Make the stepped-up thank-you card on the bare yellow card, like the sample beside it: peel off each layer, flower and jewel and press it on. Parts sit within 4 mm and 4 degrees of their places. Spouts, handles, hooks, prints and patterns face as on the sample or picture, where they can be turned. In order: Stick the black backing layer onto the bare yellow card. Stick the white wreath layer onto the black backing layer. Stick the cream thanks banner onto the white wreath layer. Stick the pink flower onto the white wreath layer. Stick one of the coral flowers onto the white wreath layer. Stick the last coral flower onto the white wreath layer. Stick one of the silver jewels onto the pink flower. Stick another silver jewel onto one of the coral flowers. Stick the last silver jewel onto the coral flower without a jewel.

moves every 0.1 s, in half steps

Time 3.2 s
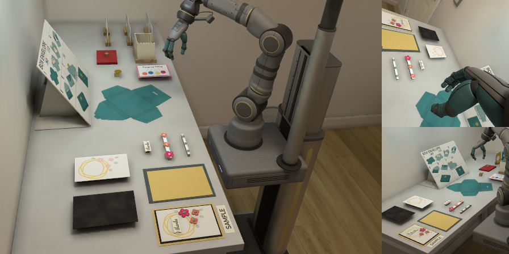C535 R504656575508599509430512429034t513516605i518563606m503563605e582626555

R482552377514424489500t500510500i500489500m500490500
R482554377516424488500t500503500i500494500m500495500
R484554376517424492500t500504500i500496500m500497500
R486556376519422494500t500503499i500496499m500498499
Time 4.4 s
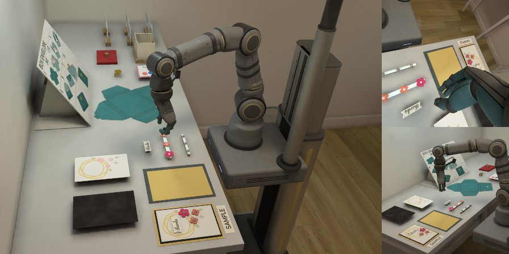C535 R495687510468586540555551434015t513526605i518553606m503554605e556627555

R490558385517424519500i500501500
R490560385513424522500e430534457
R490560387511426522500
R489560390508426525500
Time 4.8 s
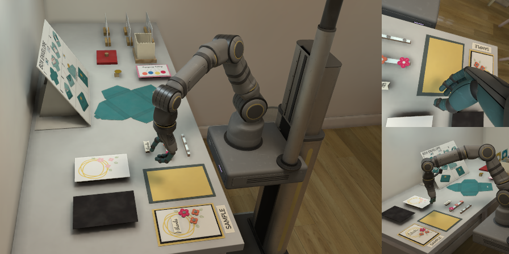C535 R493698488441577526571564470017t513525605i518554605m503554605e543633548

R489560392506426525500
R489556400504430526500
R489552410502436524500
R489544427499446521500
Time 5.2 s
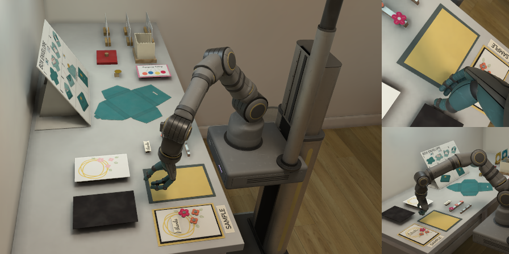C535 R491708468425566498566575502017t513525605i518554605m503554605e537640538

R491534443498456517500
R491524461497470513500
R495514477498482509500
R496506491499490504500
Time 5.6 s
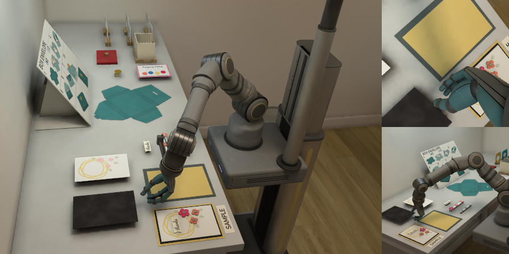C535 R489712460422560483559580513017t513525605i518554605m503554605e536643534

hold
hold
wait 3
R499498504
hold
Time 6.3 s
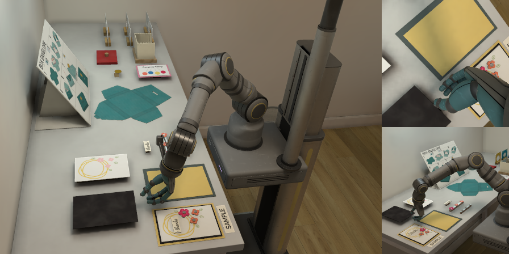C535 R489712460422560482558580514017t513525605i518554605m503554605e536643534

hold
hold
R491504498
R486510493
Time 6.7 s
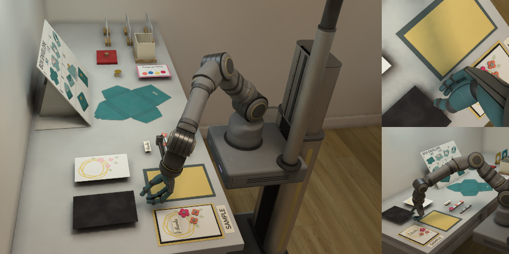C535 R489713460422560482558580514017t513525605i518554605m503554605e536643534

R476520487
R472524484
R465520483
R464514488
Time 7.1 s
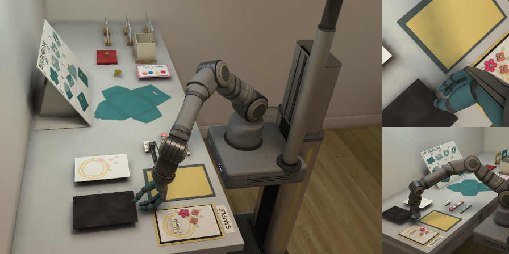C535 R483717457422560483559580514017t513525605i518554605m503554605e533648530

R467506491
R474502496
R483500498
hold
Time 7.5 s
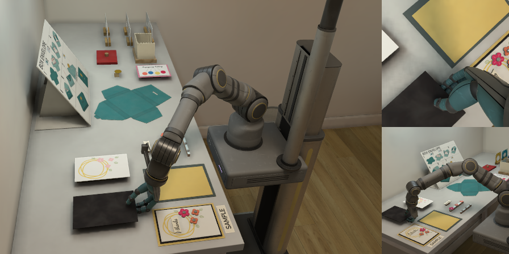C535 R479717456422560482559580514017t513525605i518554605m503554605e531651528

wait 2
Rt500504500i500497500m500497500
Rt500506500i500494500m500495500
R500498502m500495500
Rt500506500i500494500m500494500
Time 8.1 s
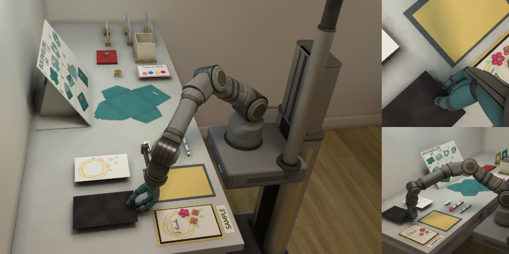C535 R479717456422560482558580514008t513529605i518550606m504550606e531652528

Rt500505500i500494500m500494500
Rt500506500i500494500m500494500
Rt500503499i500497499m500499499
Rt501517493i499489495m500496497
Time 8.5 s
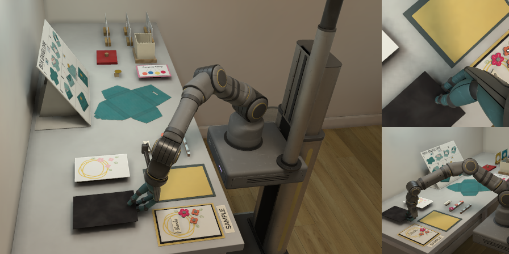C535 R479717456422560482558580514002t513531606i518547607m503545606e531651528

Rt504531483i498479488m501492495
Rt506541473i498475484m501489493
Ri498480486
Rt506540474i498480487m501489494
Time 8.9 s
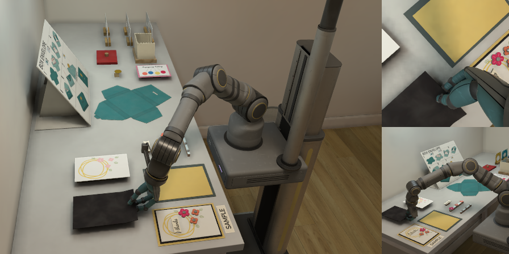C535 R479717456422559482558580513000t513534604i517542604m502543604e531651528

R500502502t506538476
R496488501501500494500i498478487
R492474500502500489500
R483456496503500485500
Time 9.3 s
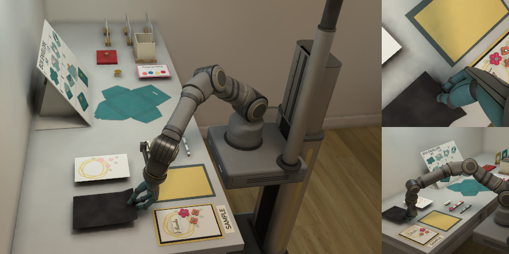C535 R479716456423561482559579514000t512535604i518543605m502543604e530652528

R474446494504500483500i498477486m503487492
R468444493503500485500
R470448495503500487500
R483448498501500496500
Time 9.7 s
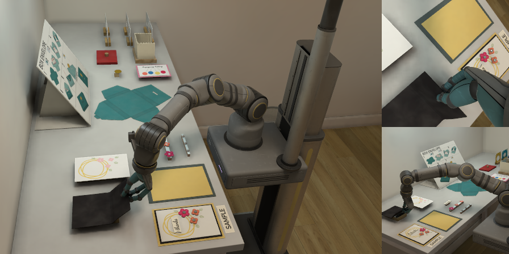C535 R474706455430569484568572516000t513535604i517542605m503543603e529659523

R496448501499500506500
R509446504495500522500
R525446511493502530500
R552460531493500530500
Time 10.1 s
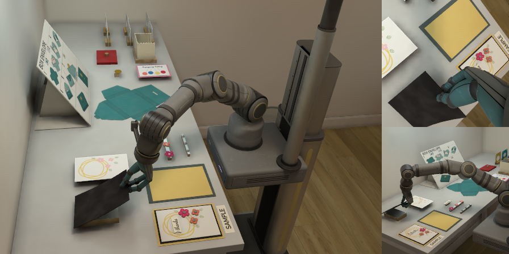C535 R475696455423562483560579514000t513535604i517542605m503542603e532652525

R578478552493500524500
R596496570
R604510578
R605516580
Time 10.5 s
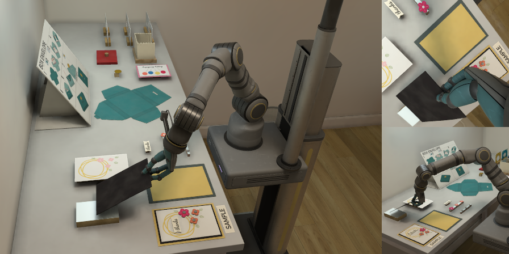C535 R490693465417552480551585511000t513535604i517542605m503542603e545634541

R605518580
R607516580501498498500
R605516580
R602516579
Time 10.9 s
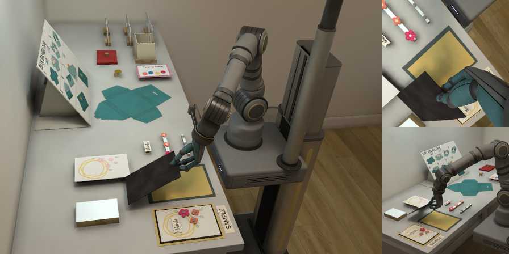C535 R507696478417552480551586511000t513535604i517542605m503542603e565626552

R595516572
R575512557
R552508539
R525504521
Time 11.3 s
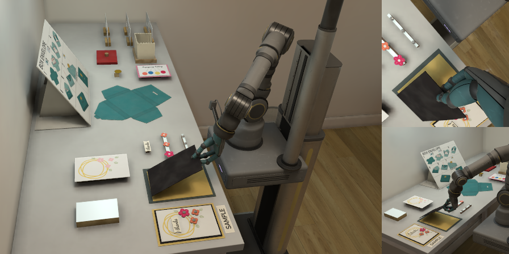C535 R524699491417552480551585511000t513535604i517542605m503542603e585626559

R510502508
hold
hold
Ri498478487
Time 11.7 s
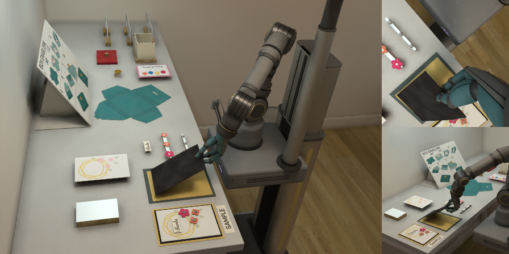C535 R526699491417553480551585512000t513535604i517542605m503542603e586627560

hold
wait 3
R498500499
hold
hold
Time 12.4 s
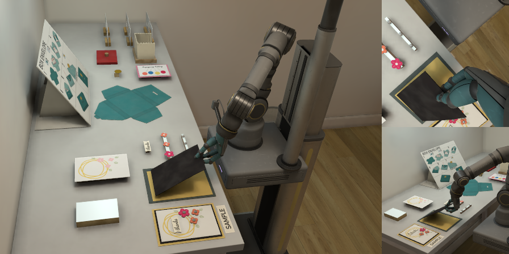C535 R526699491417553480551585512000t513535604i518542605m503542603e586626560

hold
R499512502500498498500
R499526504497496497500
R503542505499496494500
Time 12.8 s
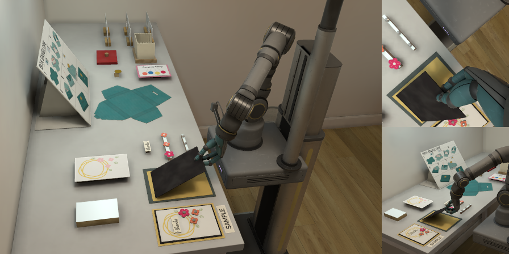C535 R526702491418554479552584512000t513535604i518542605m503542603e585626560

R508550506500498492500
R512552506503498487500
R511550504504500483500
R507540503504500481500
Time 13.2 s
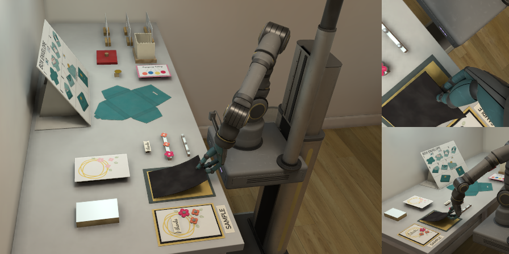C535 R528711492423561479559580514000t513535604i518542605m503542603e581626558

R502530501504500481500
R500518502504500483500
R499510502503500485500
R499504502502500491500
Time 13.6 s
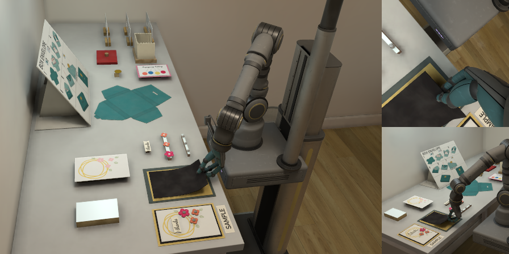C535 R529715492430569481567573516000t513535604i518542605m503542603e575625555

R498502500501500496500
R498500500
Rt505537476i498479488m501487492
hold
hold
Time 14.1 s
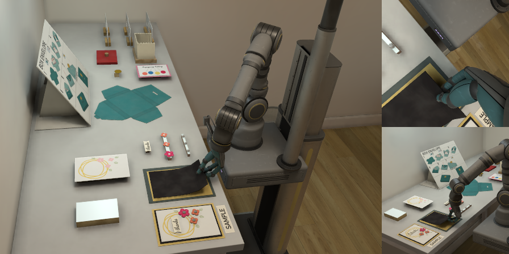C535 R529715492431569481567572516000t513535604i518542605m504542603e574625555

R500500502501498498500
R500500502503498493500
R500502502503498487500
R499502502504500481500
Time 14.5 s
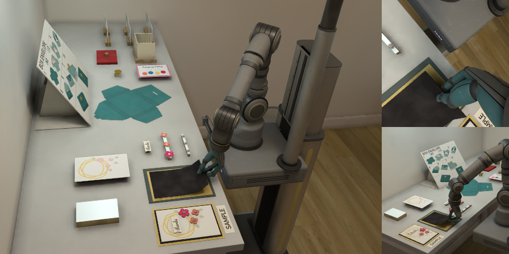C535 R529716492434573481571568518000t513535604i518542605m504542603e573625555

R496504501505500478500
R494504501505500478500
R494504501505500478500
R494502501505500478500
